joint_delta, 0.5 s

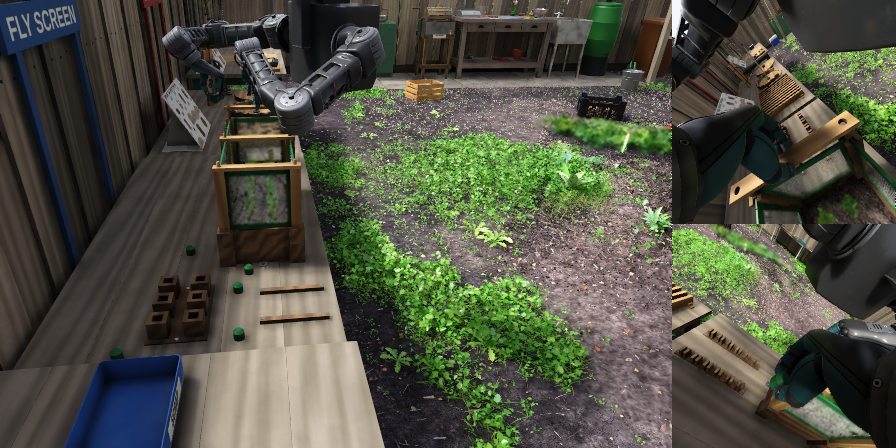R joints 68 72 -68 123 121 -101 -98, 314 -268 1063, 1 0 -100, -89 46 -1, 16, tips 15 31 124, 24 62 125, 6 62 125, -10 43 56. L joints 64 15 -75 124 83 -74 -17, 223 -111 1057, 0 -1 -100, 49 87 -1, 20, tips 15 -28 125, 24 -63 125, 5 -63 125, -11 -43 56. Torso joints 400. Base. Camera 1021 1396 1481, -54 -70 -47, -80 60 2

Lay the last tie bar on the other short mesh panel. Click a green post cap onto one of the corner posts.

R500500500500500500500485t505532486i496481492m499482491r500500500 L474510469492468522474485t504463484i497518493m500518491r500500500 B500500500
